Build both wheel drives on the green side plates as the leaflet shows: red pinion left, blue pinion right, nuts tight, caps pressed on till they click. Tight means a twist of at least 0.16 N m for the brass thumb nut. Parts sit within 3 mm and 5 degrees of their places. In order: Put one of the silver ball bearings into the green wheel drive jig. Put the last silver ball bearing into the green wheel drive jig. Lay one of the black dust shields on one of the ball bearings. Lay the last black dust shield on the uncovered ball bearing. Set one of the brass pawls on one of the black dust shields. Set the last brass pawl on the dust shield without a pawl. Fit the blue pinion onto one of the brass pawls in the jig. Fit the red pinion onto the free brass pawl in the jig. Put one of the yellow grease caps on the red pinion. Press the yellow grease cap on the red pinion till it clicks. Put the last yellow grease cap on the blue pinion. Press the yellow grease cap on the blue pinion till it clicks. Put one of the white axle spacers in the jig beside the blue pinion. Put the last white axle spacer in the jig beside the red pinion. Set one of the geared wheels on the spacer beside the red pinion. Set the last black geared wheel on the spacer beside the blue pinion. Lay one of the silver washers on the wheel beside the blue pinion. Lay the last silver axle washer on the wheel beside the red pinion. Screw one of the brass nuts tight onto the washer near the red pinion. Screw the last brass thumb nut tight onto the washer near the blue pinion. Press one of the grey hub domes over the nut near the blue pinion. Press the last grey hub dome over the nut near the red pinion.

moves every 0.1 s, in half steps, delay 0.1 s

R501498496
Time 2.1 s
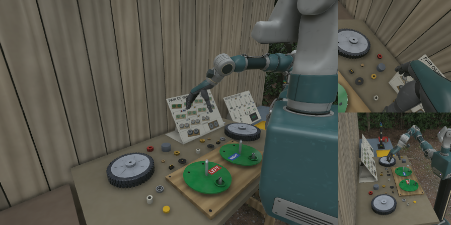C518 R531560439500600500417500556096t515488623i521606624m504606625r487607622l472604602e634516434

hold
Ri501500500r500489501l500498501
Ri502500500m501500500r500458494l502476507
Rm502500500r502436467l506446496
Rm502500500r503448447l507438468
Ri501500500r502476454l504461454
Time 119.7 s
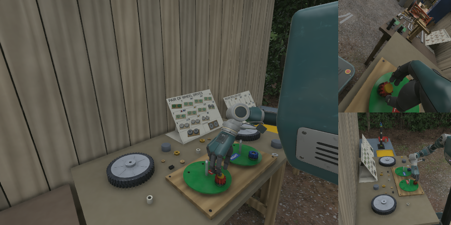C518 R543604385499600501422500438030t515522625i524567626m507567626r490541559l478540553e640568390

R509512505r500500504
R502520500r500500502l500500502
R500524498r500500502
R503528496
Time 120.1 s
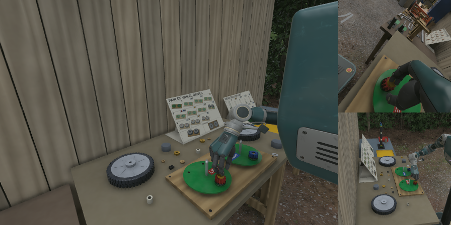C518 R545606387499600501422499438026t515526625i524566625m507567625r490541564l478539557e642566389

R502534498l500500502
R504534501i500503501
Rm500504502l501500501
Ri500505502m500505502r500500501
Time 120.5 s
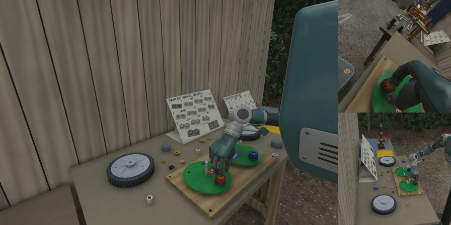C518 R545606386497600500422497438023t515526625i524564624m506564624r490541565l478539559e642567388

Ri500506503m500506503
R506532503503500492500
R504512501t500495500i500513503m500513503
R502478500t500492500i500518502m500517502
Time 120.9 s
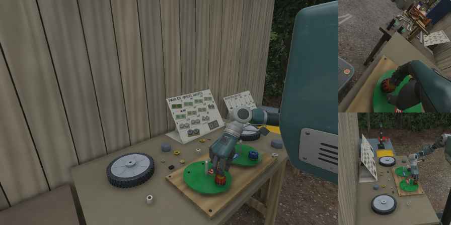C518 R545606386497600500422497438024t515526625i523565624m506565624r490541566l479540559e643567388

R496452497i500518501m500518502
R493440493i500507500m500507500
R495454491i500497499m500497499
R499478494i500493499m500493499
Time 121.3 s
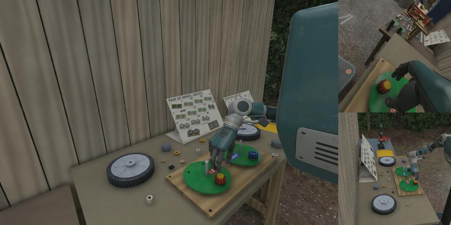C518 R545597386500600501422500438048t515518625i523581626m506581626r490541566l479540559e641565392

hold
R500500498
hold
hold
B499496500
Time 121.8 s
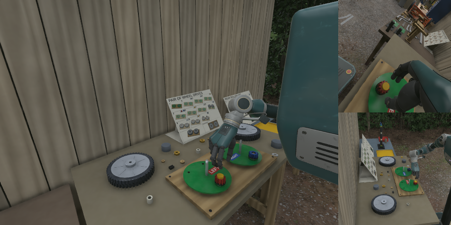C518 R545596386500600501422501438043t515518625i523576625m506576625r490541566l479540559e641564392

B498489500
B496480500
B495473500
B493466500
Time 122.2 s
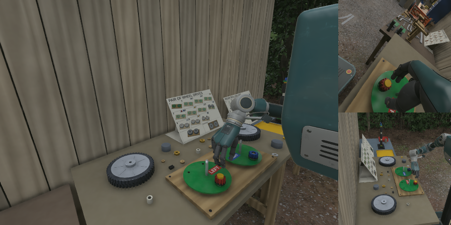C518 R549596388500600501422501438043t515518625i523576625m506576625r490541566l479540559e644564394

B492459500
B491454500
B491450500
B490448500
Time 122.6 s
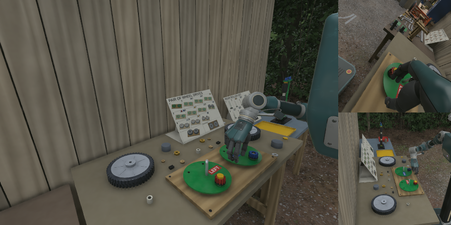C518 R565596396500600501422501438043t515518625i523576625m506576625r490541566l479540559e659564401

B489446500
B489446500
B489447500
B490449500
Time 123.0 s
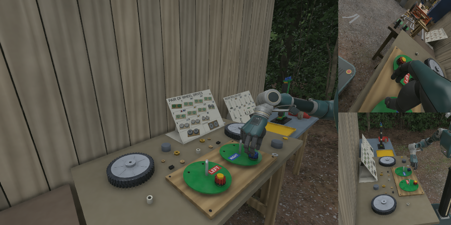C518 R587596407500600501422501438043t515518625i523576625m506576625r490541566l479540559e683564413

B491453500
B492457500
B493463500
B494470500
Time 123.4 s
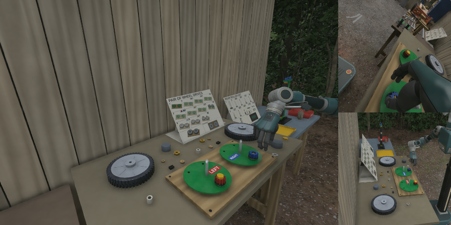C518 R603597415500600501422500438043t515518625i523576625m506576625r490541566l479540559e698565421

B495478500
B497485500
hold
hold
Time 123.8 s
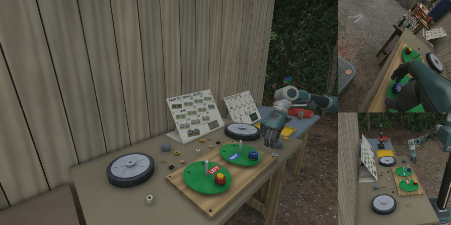C518 R609596418500600501422501438043t515518625i523576625m506576625r490541566l479540559e704565424

hold
hold
hold
hold
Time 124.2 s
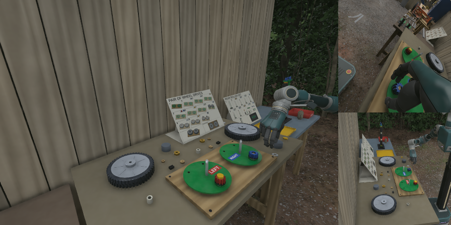C518 R608596418500600501422501438043t515518625i523576625m506576625r490541566l479540559e704565424

hold
hold
hold
R507496507500510500500
R520496519500520500500
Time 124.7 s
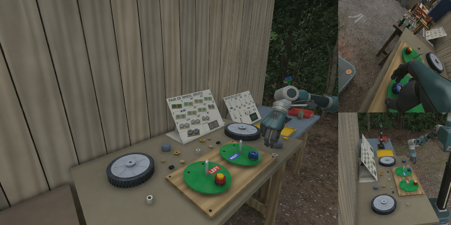C518 R609597418500600501422501438043t515518625i523576625m506576625r490541566l479540559e705564424

R536496533500532500500
R546496545500536500500
R555496556502540500500
R558500562502540500500
